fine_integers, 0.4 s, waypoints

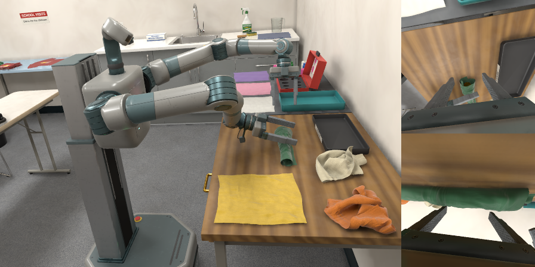R 759 19 885, 96 -2 -28, 5 99 10, 128. L 744 238 940, 0 -38 -92, 100 0 0, 85. Base. Camera 604 -1266 1497, -16 89 -42, 99 14 -9
75941,1950,88526,1155,18502,545,12800,74404,23795,93991,20124,20054,-4001,8535,0,0,0

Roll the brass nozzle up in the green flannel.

74956,1899,88804,1245,18481,476,12800,75092,23654,93966,20072,20138,-3900,8534,-15,20,3
